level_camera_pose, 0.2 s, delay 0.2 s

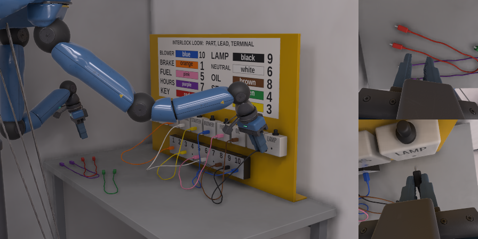R 274 399 1601, 38 88 27, 56 1 -83, 13. L -444 461 2130, 23 97 10, 41 0 -91, 24. Base. Camera 596, 0 18 98, 100 2 0
R569600650538588527556501417013 L389615783523597510541500409024 B500500500

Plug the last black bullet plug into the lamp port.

R571600652539588527556501417000 L389615782
